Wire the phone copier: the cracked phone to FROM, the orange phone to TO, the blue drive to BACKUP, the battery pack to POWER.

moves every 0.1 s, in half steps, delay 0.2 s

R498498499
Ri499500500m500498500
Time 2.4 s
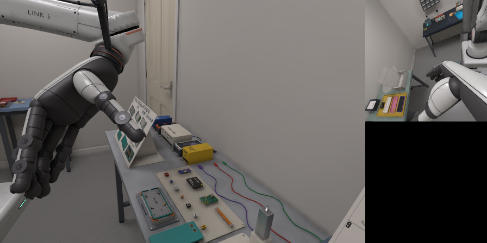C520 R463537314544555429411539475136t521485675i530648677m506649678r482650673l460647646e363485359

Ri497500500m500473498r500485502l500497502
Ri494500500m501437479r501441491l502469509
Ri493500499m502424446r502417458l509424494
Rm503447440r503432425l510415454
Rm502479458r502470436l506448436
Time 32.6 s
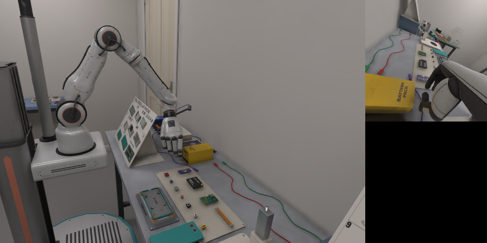C520 R499631491517599499507498400003t524549655i525584657m509562606r486557594l470555585e418495492

hold
hold
Ri501500500m499500500
R499498502
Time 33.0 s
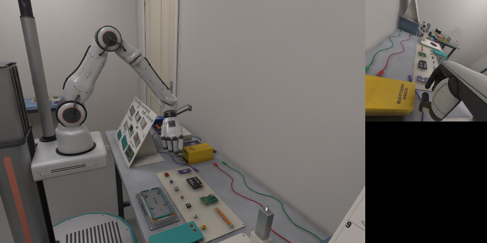C520 R499630491517599498507497400003t524549655i525584657m509562606r486557594l470555585e418495492

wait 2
Ri499500500m501500500
hold
R498502499
R497516498501502498500
R497532495
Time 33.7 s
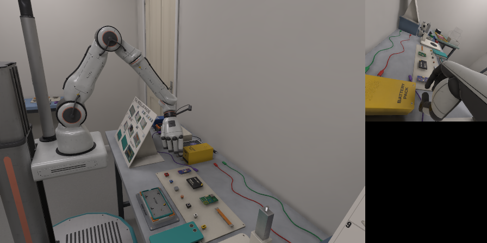C520 R499630491517598498507497400003t524549655i526584657m509562606r486557594l470555585e418495492

R497536495
R500532497
R498526499
R498524499
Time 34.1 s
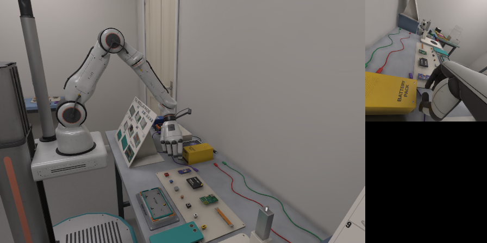C520 R499636491518598498506497400003t524549655i526585657m509562606r486557594l470555585e421497494

R498524499
R498524499
R498524499503502500500
R498522499
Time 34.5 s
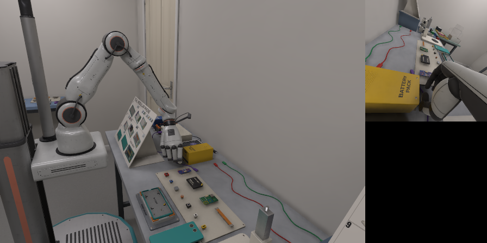C520 R499642491518598498506497400003t524549655i526585657m509562606r486557594l470555585e425500496

R498512499500500500500
hold
hold
Rt500504501i500495500
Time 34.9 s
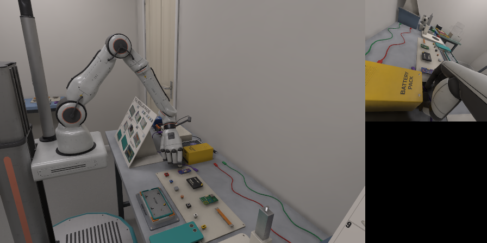C520 R499646491518598499505498400003t524549654i526584657m509562606r486557594l470555585e427502497

hold
Ri500495500
Rt500503500i501495500
Ri501495500
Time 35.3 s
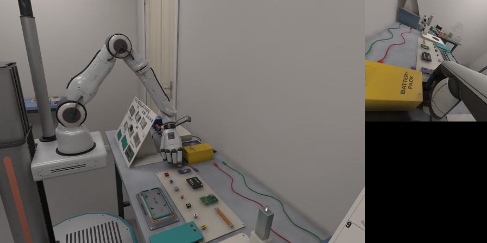C520 R499646491518598499505498400000t524552654i526581657m509562606r486557594l470555585e427502497

Rt500503500i501495500
Rt500503501i500495500
Rt500503501i500495500
Rt500504500i500495499
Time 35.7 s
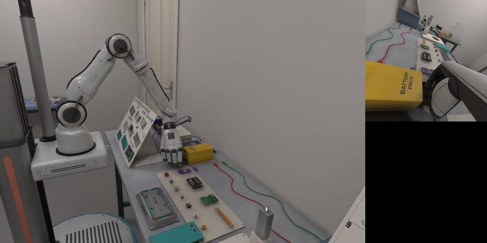C520 R499646491518598498505498400000t524555654i527576657m509562605r486557594l470555585e427502497

Rt500501499i500498498
Rt501504498i501495497m500500497r500500497l500500498
Rt501507497i502492496m500499495r500500496l501500496
Rt501508497i502491496r500500496l501501496
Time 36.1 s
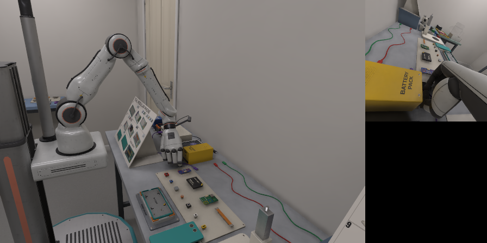C520 R499646491518598498505497400000t524556654i526575657m509562605r486557594l470555585e427502497

Rm500500495r500500496l501501496
Rm500500495r500500496l501501496
Rr500501496
R495494503502502501500m500500496r500501496l500501497
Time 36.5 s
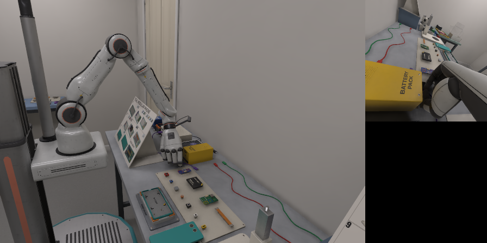C520 R499646491518598498505497400000t525556654i527574657m509561599r486557588l470556579e427502497

R485476509503508505500m500500496r500501496l500501497
R482468514504512511500m500500496r500501496l500501497
R482476516505512514500i501493496m500501496r499501496l500501497
R482488516503514512500i501492495r499501497
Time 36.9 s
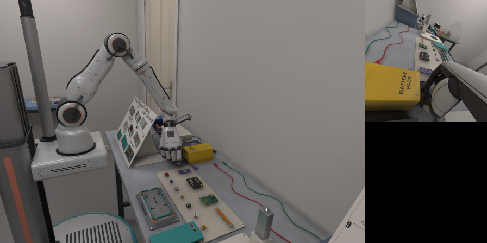C520 R498644492516599499502499400000t525556655i527574657m509561594r486558584l470558576e426501496

R482494516503516512500m500502498r499502498l500501498
R484496518503516512500m500502498l500501499
R484496518502514514500r500502499
R483496515502514514500
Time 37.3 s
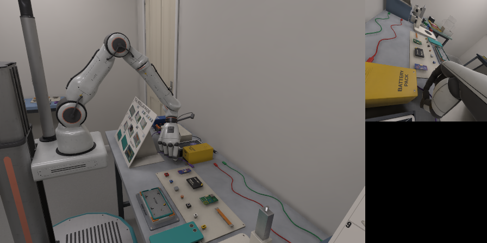C520 R493641496506600500490501401000t525556655i527574657m509563590r486560580l469559572e426501497

R483496515503514512500
R483496515505514514500
R482496514503512515500
R481498511503512515500
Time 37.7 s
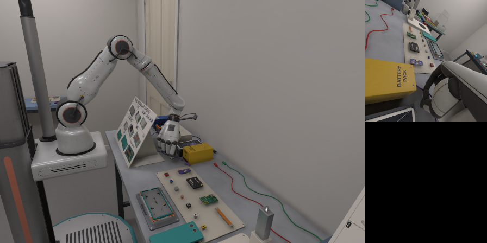C520 R489640500496600501479501402000t525556655i527574657m509564589r486561579l469560572e428503498

R481498508506510515500t501506497i501493496
R479500507505508517500t501507496i501492495
R478500506505508517500t501506497i501493496
R481500505506508518500t501504498i501495497
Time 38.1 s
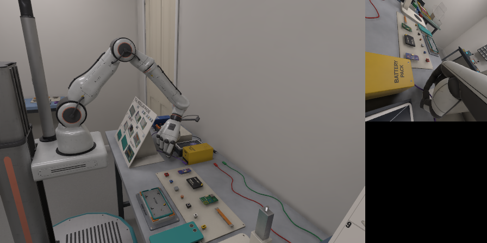C520 R484640503485599505471501404000t524556655i527574657m509564589r486561579l469560572e431505499

R479500504508506519500i501496498m500500501
R476502502506506518500m500500502r500500501l501499501
R471504498506506518500m500499503r500500502l501499502
R466508489506502518500
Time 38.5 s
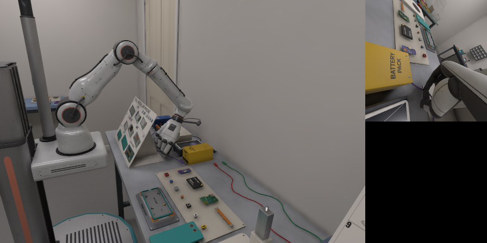C520 R479640505472595511466500406000t524556655i527574657m509564589r486561579l469560572e434508498

R461512482508500519500r500500501
R459514481508500519500m500500501l501500501
R464512482506500515500
R473508486504500511500
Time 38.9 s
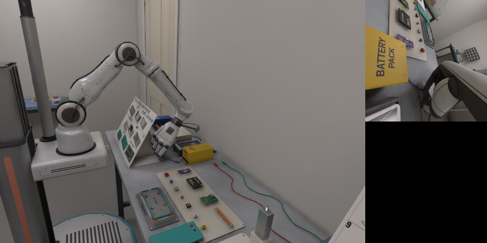C520 R471642503459590516464500407000t525556655i527574657m509563591r486560582l469559574e437509497

hold
R497500498
Rr500499500
hold
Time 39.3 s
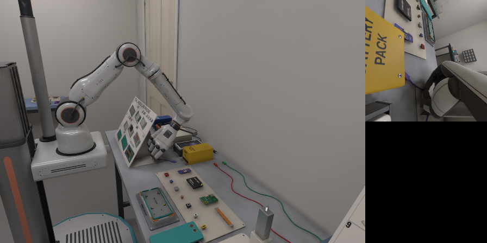C520 R466643501454587518464500407000t525556655i527574657m509563592r486560582l470559574e438510495

Rt500503499m500500501
Rt500500499i500501498m500500503r500499503l501499502
Rt500494500i499509499m500499507r500496505l501498505
Rt500491500i498513500m500497508r500498509l501496506
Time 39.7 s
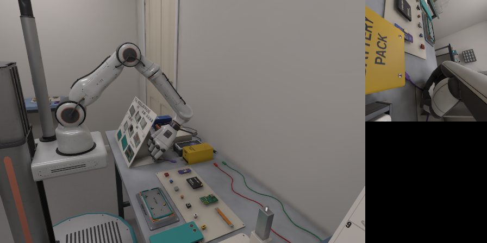C520 R466643501454587518464500407000t524555655i527574657m509563593r486560582l470558574e438510495

Rt500491500m500497507l501497505
Rt500495500m500499505r499501505l500498504
Rr500500503l500500502
Rm499501502r500500502l500501502
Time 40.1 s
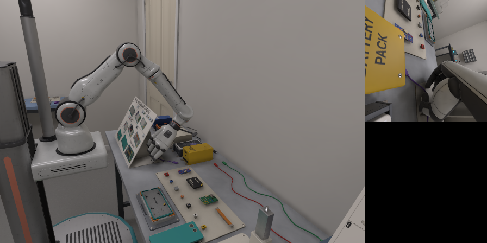C520 R466643501454587518464500407005t524547654i525587657m509560602r486557591l470554581e438510495

Rm499501502
Rm500502502l500501501
hold
Ri500500499m500501501
R501494498
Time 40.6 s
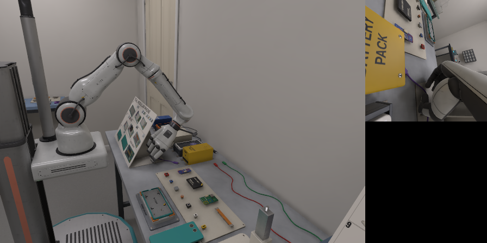C520 R466643501454587518464500407008t524546655i525588657m509561605r486557594l470555584e438510495

R508472496498500493500
R518454494494498485500
R527460495490494477500
R532478497487492472500
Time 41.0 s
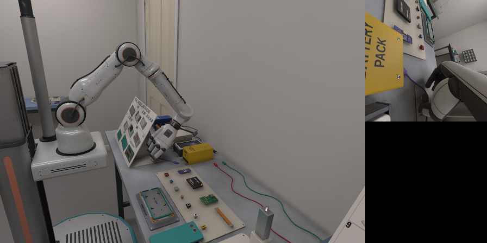C520 R467641501455588518464500407008t524546655i525588656m509562606r486557594l469555584e437509495

R537484498486492469500
R538486497487492467500
R536486496487492467500
R534486496486492469500
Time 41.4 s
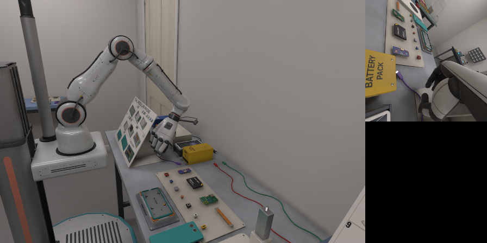C520 R475635499473596508468499405008t524546655i525588656m509562606r486557594l469555584e429503495

R525490497490494474500
R518492499494496482500
hold
R501498498500500497500
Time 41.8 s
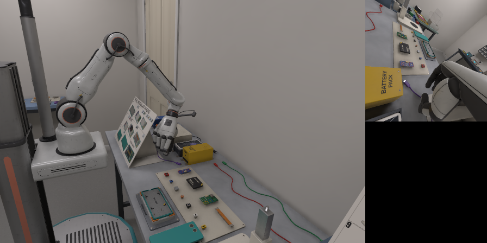C520 R483634498493600499473497404008t524546655i525588656m509562606r486557594l469555584e425500497

hold
hold
hold
R500500497t500499500i500501500
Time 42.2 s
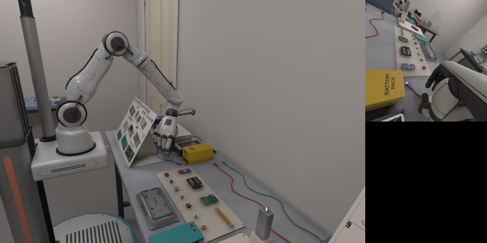C520 R485633498499600497474497404008t524546655i525588656m509562606r486557594l469555584e424499497

R511504493500492497500
R520508488498484496500
R522510484499482494500
R522510484499480494500
R524510486499480494500
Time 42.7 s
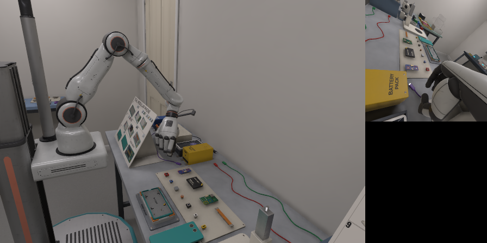C520 R489634496501600496481497402009t524545655i525589656m509562606r486557594l469555584e424500497

R525510487499480494500
R525512484499480494500
R524512483499482494500
R518512486499484494500
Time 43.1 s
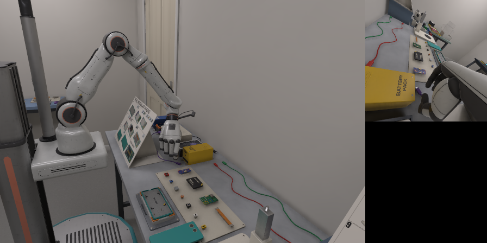C520 R495637493505600497496497400009t524545655i525589656m509562606r486557594l469555584e425500496

R513514490499488494500
R507520495
R502522497
R500522500
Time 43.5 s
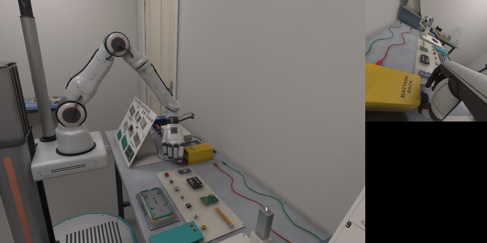C520 R499641491509600497507497400009t524545655i525589656m509562606r486557594l469555584e426500495

R498520499
R494512495502506501500
R489502491500516503500
R485498490499520504500
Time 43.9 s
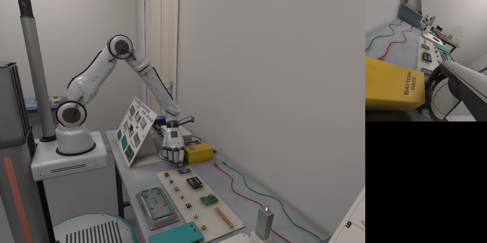C520 R499646491509600497506496400009t524545655i525589656m509562606r486557594l469555584e429503497

R485498490499520504500
R486498492502520504500
R486500492502520504500
R487498490500522503500
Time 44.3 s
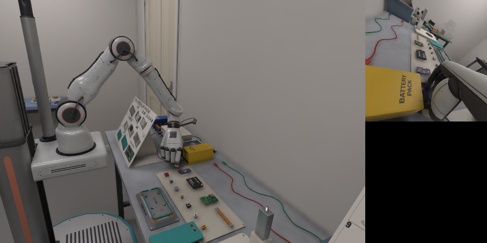C520 R496646489506600496491496400009t524545655i525589656m509562606r486557594l469555584e430504497

R487498490500522503500
R486500492502520504500
R488500493502520504500
R488498493500520503500
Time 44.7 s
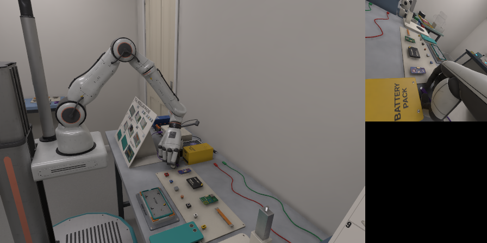C520 R494646487503600496477497403009t524545655i525589656m509562606r486557594l469555584e432505496

R489498494500520503500
R489500494502522501500
R488500493502522501500
R488498493500518503500
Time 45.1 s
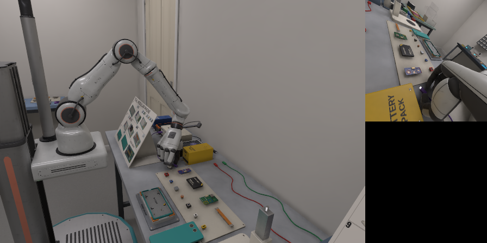C520 R491646486500600496460497408009t524545655i525589656m509562606r486557594l469555584e434507495

R491498495500514503500
hold
R497498498500502500500
hold
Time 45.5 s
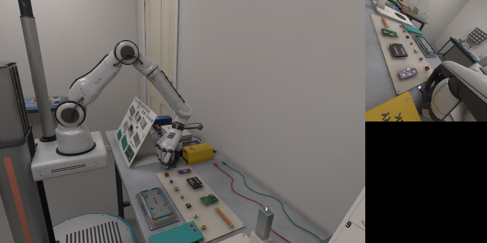C520 R489646485498600497449496414009t524545655i525589656m509562606r486557594l469555584e436508494

hold
R500500500501506498500t500501500i500498500
R502500501501514498500t500503499i500498499m500500499r500500499
R502498501500520500500t500501500i500499500m500500499r499500500
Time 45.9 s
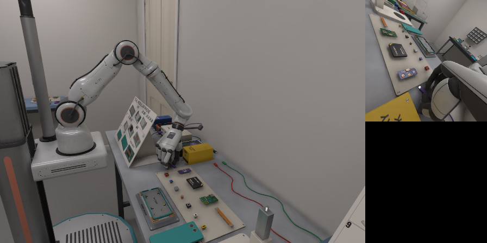C520 R489646485498600497448496414009t524545655i525589656m509562606r486557594l469555584e436508494

R502498501500524500500t500502499i500498499r500500499
R502500501501524498500t501504498i501496498m500500496r500500496l501501497
R502500501501520498500t501507497i501494497m500500495l501501496
R500502500500512500500t500498501i500501501m500500502r500500502l500500501
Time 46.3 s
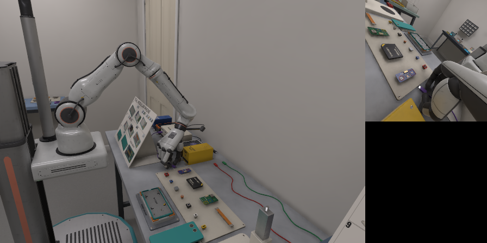C520 R489646486498600497435497424006t525547654i525587656m509562604r486557593l469555584e439510493

R498504499m500500503r500500503
R498506499r500500503
R498504499i499502501m500500502
Rt499498502
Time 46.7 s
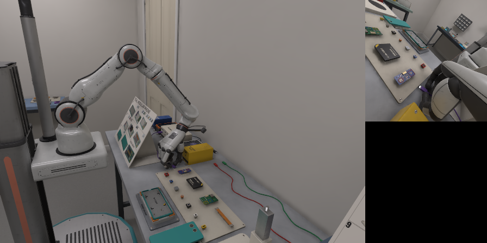C520 R490646486498600497430497429005t525548653i526586655m509562604r486557593l469556584e441511492

Ri499502502
hold
Rt500497502i499502502
Rt500501502i500499502
Rt500504501i500497501
R498506499502500501500i500496501
Rt500504500i501495500
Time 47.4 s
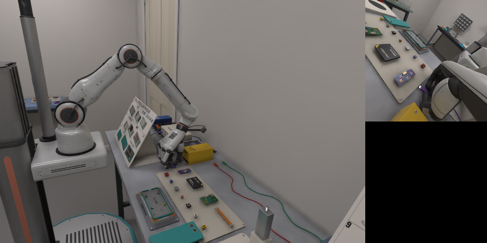C520 R490646486499600497430497429004t524548655i525586656m509561606r486557594l469556584e440511492

Rt500503500i500496501
Rt500500499i500499500m500501500l501500500
Rt501504498i501496498m500500496r500501497l501500498
Rt501509496i501492496m500499495r500500496l501501496
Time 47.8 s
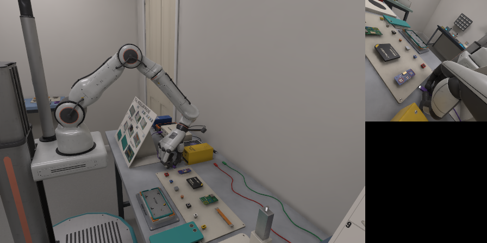C520 R490646486498600498429497429000t524552655i526581656m509561606r486557594l469556584e441511492

Rt501510496i501491496m500500495r500500496
Rt501510496i501491496m500500495r500500496l501501496
Rm500500495r500500496l501501497
Rm500500496r500501496l501501497
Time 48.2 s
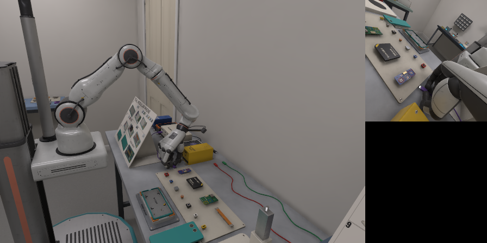C520 R490646486498600498429497429000t524552653i526581655m509561600r486557589l470557580e441511492

Rm500500496r500501496l500501497
R497498500m500500496r499501496l500501497
R497492500t502510496m500500496r499501496l500501497
R498486499
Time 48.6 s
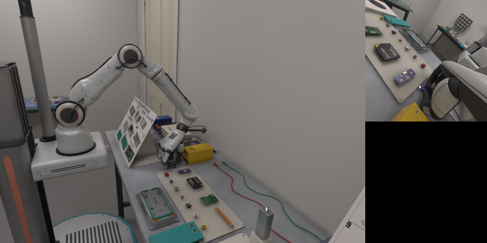C520 R490646486498600498429497429000t524552653i526581655m509561594r486558584l470558576e441511492

R498482499t502511496i502490496m500502498r500502497l500501498
R497480498
R498480499
R498476499t502511495m500501499r499502499l500500499
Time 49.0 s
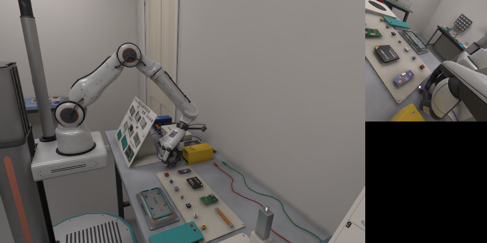C520 R490644486498600498430497429000t525553654i526580656m509563590r486559580l469559573e439510492

R498476499
R498484499
hold
hold
